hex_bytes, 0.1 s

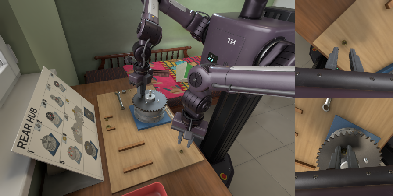R -18 422 573, 0 100 0, 63 0 78, 12. L 153 480 346, 0 100 0, -90 0 44, 24. Base. Camera 552, 1 61 79, 100 -2 0

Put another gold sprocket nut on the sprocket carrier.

7FC80F8007FF801AB1CC3800800800800800800C7C800800800
